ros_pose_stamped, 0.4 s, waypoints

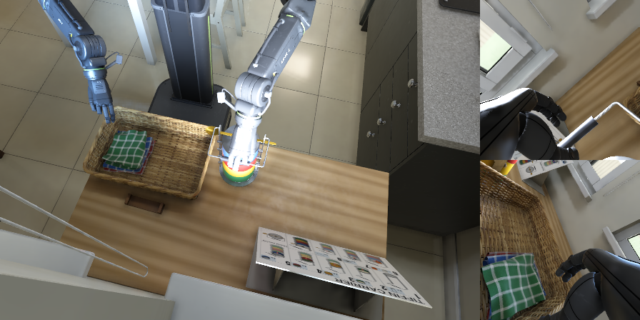R 464 -65 172, 19 -12 -97, 83 55 9, 56, tips 12 5 104, 20 73 105, 5 74 105, -8 34 55, -18 33 50. L 574 379 280, 0 0 -100, -100 0 0, 38, tips 12 -14 105, 20 -65 106, 6 -64 106, -8 -34 55, -18 -33 50. Base. Camera 945 436 1069, -42 -5 -91, -21 98 4
right_pose: {position: {x: 0.4637, y: -0.0645, z: 0.1717}, orientation: {x: 0.473, y: 0.874, z: -0.010, w: 0.112}}
right_gripper: {position: 0.0560}
right_thumb: {thumb_x: 0.0122, thumb_y: 0.0048, thumb_z: 0.1044}
right_index: {index_x: 0.0200, index_y: 0.0732, index_z: 0.1054}
right_middle: {middle_x: 0.0052, middle_y: 0.0735, middle_z: 0.1050}
right_ring: {ring_x: -0.0080, ring_y: 0.0337, ring_z: 0.0553}
right_little: {little_x: -0.0175, little_y: 0.0326, little_z: 0.0502}
left_pose: {position: {x: 0.5739, y: 0.3795, z: 0.2800}, orientation: {x: 0.706, y: -0.708, z: 0.001, w: 0.001}}
left_gripper: {position: 0.0378}
left_thumb: {thumb_x: 0.0124, thumb_y: -0.0141, thumb_z: 0.1046}
left_index: {index_x: 0.0196, index_y: -0.0645, index_z: 0.1055}
left_middle: {middle_x: 0.0057, middle_y: -0.0644, middle_z: 0.1055}
left_ring: {ring_x: -0.0083, ring_y: -0.0336, ring_z: 0.0554}
left_little: {little_x: -0.0180, little_y: -0.0329, little_z: 0.0502}
base: {forward: 0.0000, left: 0.0000, turn_left: 0.000}

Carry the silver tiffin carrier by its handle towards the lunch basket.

right_pose: {position: {x: 0.4637, y: -0.0645, z: 0.1718}, orientation: {x: 0.473, y: 0.874, z: -0.010, w: 0.112}}
right_gripper: {position: 0.0562}
right_thumb: {thumb_x: 0.0122, thumb_y: 0.0045, thumb_z: 0.1044}
right_index: {index_x: 0.0199, index_y: 0.0734, index_z: 0.1054}
right_middle: {middle_x: 0.0051, middle_y: 0.0733, middle_z: 0.1050}
right_ring: {ring_x: -0.0080, ring_y: 0.0338, ring_z: 0.0547}
right_little: {little_x: -0.0173, little_y: 0.0325, little_z: 0.0504}
left_pose: {position: {x: 0.5746, y: 0.3783, z: 0.2444}, orientation: {x: 0.706, y: -0.709, z: 0.001, w: 0.001}}
left_gripper: {position: 0.0365}
left_thumb: {thumb_x: 0.0124, thumb_y: -0.0151, thumb_z: 0.1046}
left_index: {index_x: 0.0196, index_y: -0.0635, index_z: 0.1055}
left_middle: {middle_x: 0.0057, middle_y: -0.0645, middle_z: 0.1055}
left_ring: {ring_x: -0.0086, ring_y: -0.0337, ring_z: 0.0548}
left_little: {little_x: -0.0178, little_y: -0.0329, little_z: 0.0503}
base: {forward: 0.0000, left: -0.0001, turn_left: 0.000}
